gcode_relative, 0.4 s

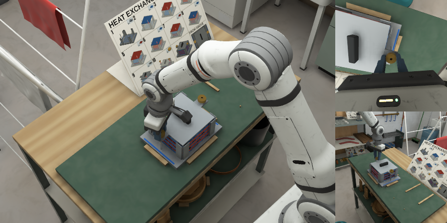R 554 96 976, 1 0 -100, -41 91 0, 27. Base. Camera -12 539 2047, 46 -38 -80, -65 -76 -1

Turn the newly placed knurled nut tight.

G91 G1 X0.3 Y0.0 Z-0.1 A0.0 B0.0 C0.0 S42.3
